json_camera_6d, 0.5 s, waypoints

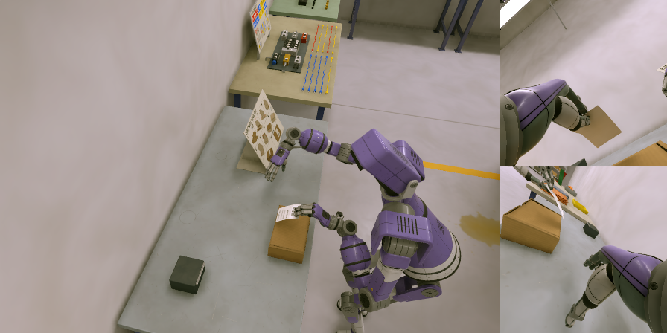R 138 39 1826, -13 80 59, -60 41 -69, 96, tips 16 -12 123, 21 104 125, 4 106 125, -13 107 121. L 208 195 1560, -92 7 39, 31 73 61, 0, tips 15 -41 124, 20 -52 125, 4 -52 125, -12 -49 121. Base. Camera 2202, 2 -71 -71
{"right": {"position": [0.138, 0.039, 1.826], "rotation": [0.788, 0.447, -0.424, -0.601, 0.407, -0.688], "gripper": 0.096, "thumb": [0.016, -0.012, 0.123], "index": [0.021, 0.104, 0.125], "middle": [0.004, 0.106, 0.125], "ring": [-0.013, 0.107, 0.121]}, "left": {"position": [0.208, 0.195, 1.560], "rotation": [0.244, -0.679, 0.693, 0.311, 0.731, 0.607], "gripper": 0.000, "thumb": [0.015, -0.041, 0.124], "index": [0.020, -0.052, 0.125], "middle": [0.004, -0.052, 0.125], "ring": [-0.012, -0.049, 0.121]}, "base": [0.000, 0.000, 0.000]}

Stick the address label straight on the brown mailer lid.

{"right": {"position": [0.139, 0.056, 1.806], "rotation": [0.811, 0.427, -0.399, -0.571, 0.436, -0.695], "gripper": 0.096, "thumb": [0.015, -0.009, 0.124], "index": [0.021, 0.100, 0.125], "middle": [0.004, 0.102, 0.125], "ring": [-0.013, 0.102, 0.121]}, "left": {"position": [0.210, 0.208, 1.571], "rotation": [0.244, -0.679, 0.693, 0.311, 0.731, 0.607], "gripper": 0.000, "thumb": [0.015, -0.051, 0.121], "index": [0.020, -0.045, 0.123], "middle": [0.005, -0.048, 0.123], "ring": [-0.012, -0.049, 0.121]}, "base": [0.000, 0.000, 0.000]}
